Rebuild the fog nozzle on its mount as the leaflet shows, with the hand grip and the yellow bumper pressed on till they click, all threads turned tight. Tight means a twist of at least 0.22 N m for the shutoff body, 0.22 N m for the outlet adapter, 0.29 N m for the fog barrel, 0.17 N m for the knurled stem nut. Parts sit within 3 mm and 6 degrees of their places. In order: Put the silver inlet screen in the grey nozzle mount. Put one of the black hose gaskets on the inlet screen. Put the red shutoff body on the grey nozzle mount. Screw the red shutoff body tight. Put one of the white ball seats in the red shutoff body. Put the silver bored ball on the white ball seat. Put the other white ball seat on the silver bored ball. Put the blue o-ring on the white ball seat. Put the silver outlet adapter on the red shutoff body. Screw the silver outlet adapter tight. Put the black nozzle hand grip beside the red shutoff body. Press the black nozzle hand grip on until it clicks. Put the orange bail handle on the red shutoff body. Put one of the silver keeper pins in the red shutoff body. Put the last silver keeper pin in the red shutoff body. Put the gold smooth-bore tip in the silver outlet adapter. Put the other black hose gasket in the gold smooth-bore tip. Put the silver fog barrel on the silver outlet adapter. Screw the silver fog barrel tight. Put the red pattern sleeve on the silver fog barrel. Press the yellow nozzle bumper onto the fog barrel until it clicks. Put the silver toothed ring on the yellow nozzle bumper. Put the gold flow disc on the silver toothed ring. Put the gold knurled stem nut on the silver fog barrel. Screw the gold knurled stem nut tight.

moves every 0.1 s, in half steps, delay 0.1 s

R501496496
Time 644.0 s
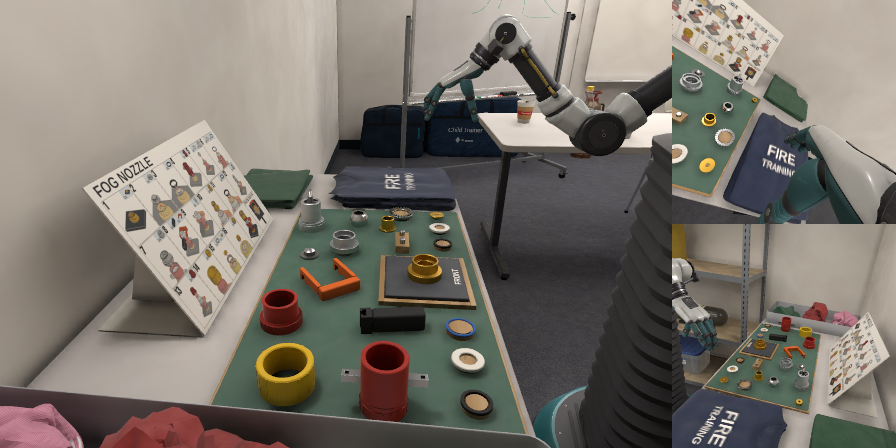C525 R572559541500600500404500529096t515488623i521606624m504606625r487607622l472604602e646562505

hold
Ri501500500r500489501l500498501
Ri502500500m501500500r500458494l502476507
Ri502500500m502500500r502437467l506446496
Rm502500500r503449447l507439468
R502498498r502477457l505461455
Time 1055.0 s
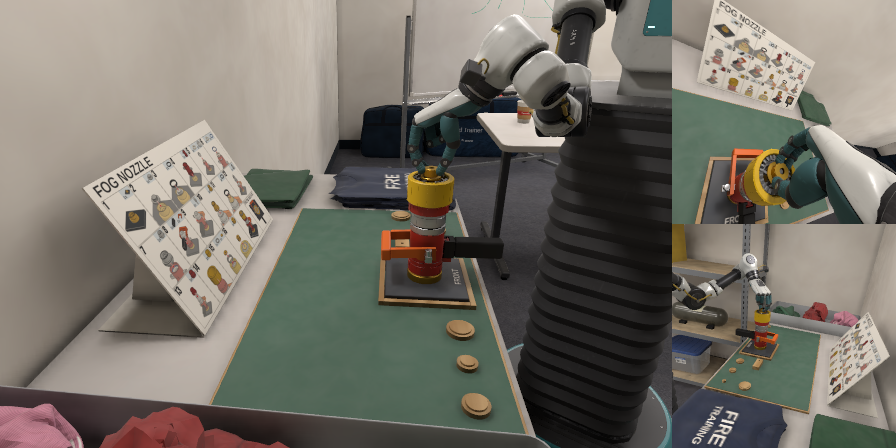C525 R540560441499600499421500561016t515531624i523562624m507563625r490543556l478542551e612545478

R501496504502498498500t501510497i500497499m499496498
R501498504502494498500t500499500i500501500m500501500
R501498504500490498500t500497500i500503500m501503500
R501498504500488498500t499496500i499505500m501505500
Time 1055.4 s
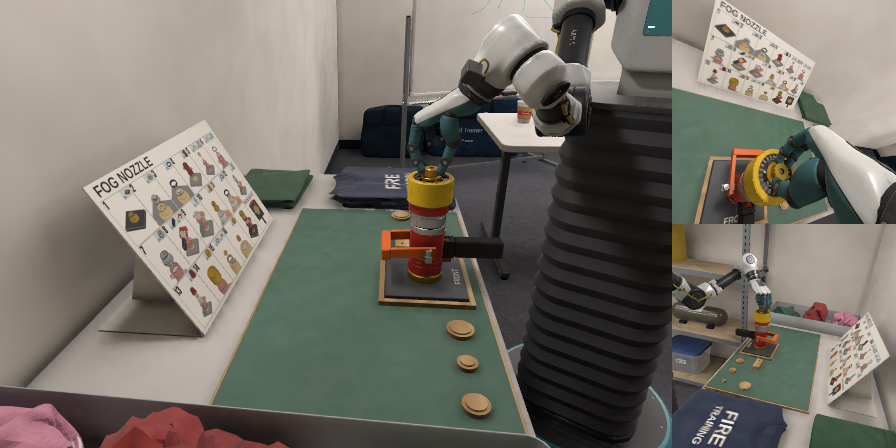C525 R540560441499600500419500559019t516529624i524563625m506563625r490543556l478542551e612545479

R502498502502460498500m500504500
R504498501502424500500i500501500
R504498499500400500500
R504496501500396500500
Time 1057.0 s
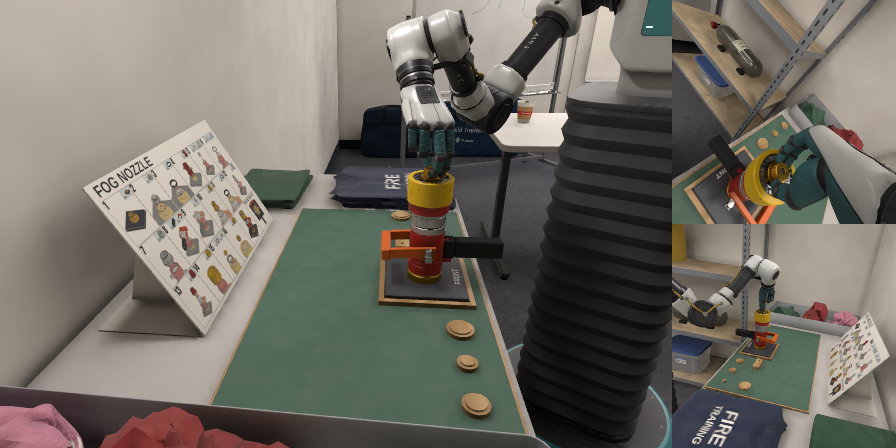C525 R540560441500600499536500407021t515528624i524563625m506565625r490540566l479539560e581545510

R503496503500502500500t500503499i500498499m500499499
R503496503500512500500t501514496i499492498m500494498r500500498l500500498
R502496500502540500500t503525491i498487496m499488496r500500497l501500497
R502496500502576500500t504528489i498485495m499486494r500500497
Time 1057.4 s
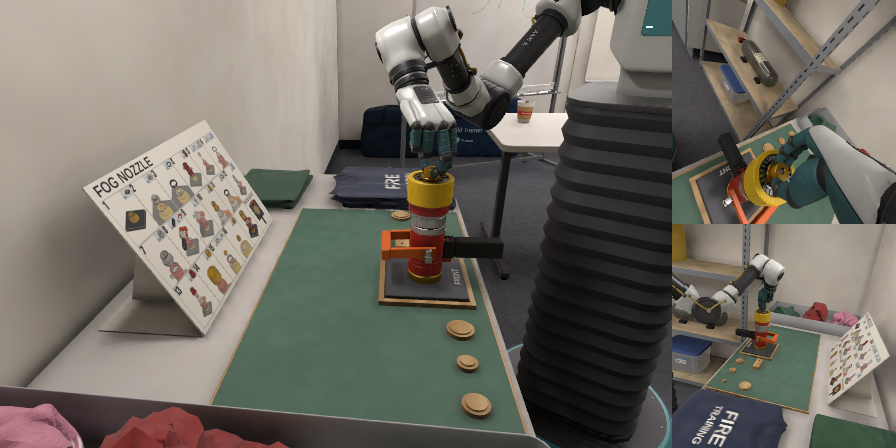C525 R540560441500600499535499406017t514531624i524562625m507565625r490540565l478539559e583547512

R502496500500598500500t504528489i497484495m499485494r500500497l501501497
R502496500500606500500t503525490i497486495m500487495r500500497
R500496498500606500500t504527489i497484494m500485494r500500497l500500498
R500498500502606502500m500486494r500500497l500500498
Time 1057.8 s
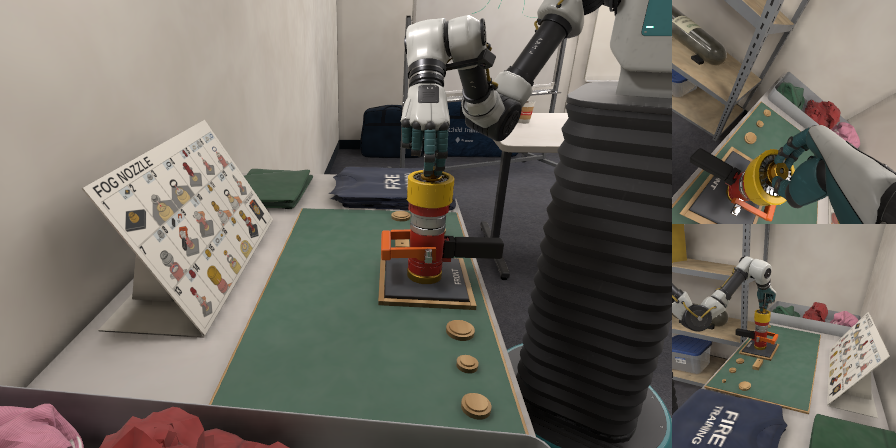C525 R541560441501600500468500405016t515532624i524562625m506564625r490540562l479540555e596556510

R500498500502606502500t504527489i498485494l500500498
R500498502502606500500t503525490i497487495m499488495r500501497l500501498
R500496502502606500500t503522492i497489496m499490496l500501498
R500496502504606501500t503523491i497488496m499489495
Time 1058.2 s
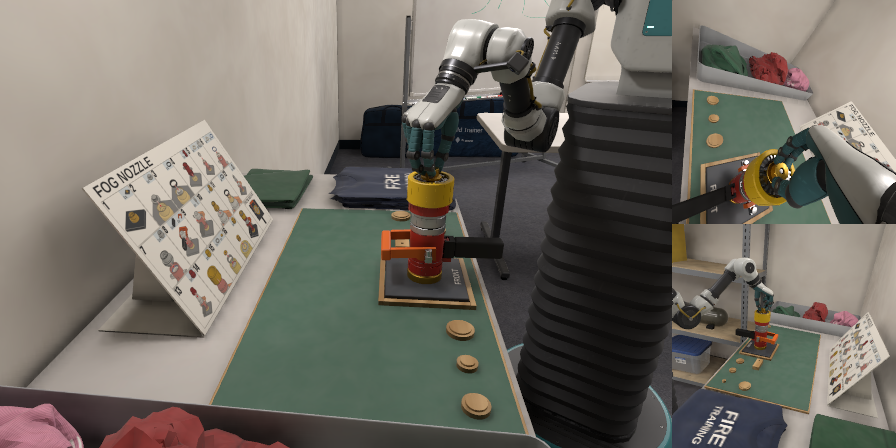C525 R540560441501600499412500452015t515532624i525561625m506563625r490540558l479540553e611557495

R499498504504604501500t502518494i498491497m500492497r500501498l500501499
R499498504502604502500t502516495i498492497m500493497l500501499
R499498504502604502500t503518494i498491497m500492497r499501499
R501496504502602500500t503522492i497489496m499491496r499502499
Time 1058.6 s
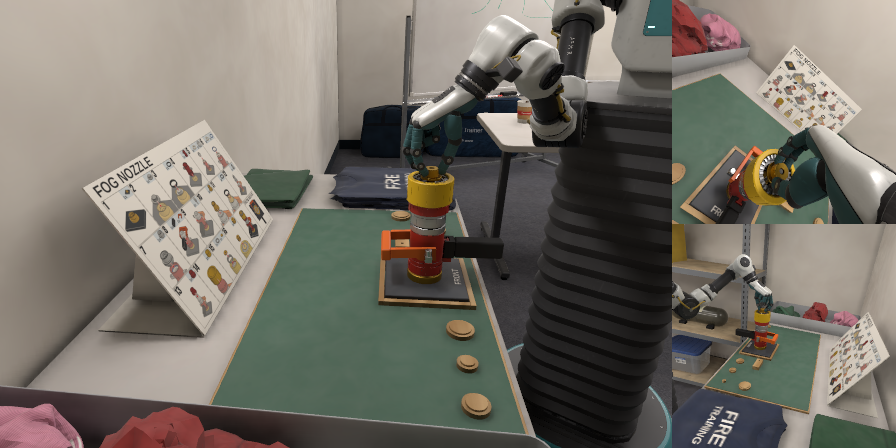C525 R540560441500600500403500523016t515531624i524561625m507563625r490541556l478542551e614550483

R501496504502572500500t503526490i497487496m499489496
R501496504502534500500t503528489i497486495m499488495
Rt504529488m500488495
Rt504528489
